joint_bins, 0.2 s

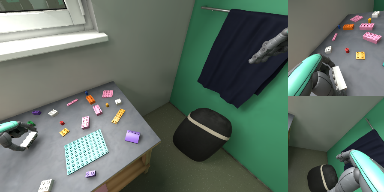R joints 64 110 -19 129 104 -76 32, 395 -339 377, 0 0 -100, 100 0 0, 96, tips 15 -12 123, 21 106 124, 4 106 125, -13 107 122, -28 104 102. L joints 93 103 -107 105 108 -29 -13, 425 463 46, -3 -23 -97, -100 6 2, 39, tips 16 -9 125, 15 -81 125, 6 -45 64, -10 -42 57, -22 -41 51. Torso joints 171. Base. Head -4 32. Camera 184 -7 516, 71 -6 -70, -7 -100 2

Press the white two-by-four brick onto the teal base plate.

129 128 127 128 128 128 128 255 128 128 128 128 128 128 128 128 128 128 128 128 128 128 128 96 131 158 154 34 132 204 65 128 128 128 128 128 128 128 128 128 128 128 128 128 128 128 128 128 128 128 128 128
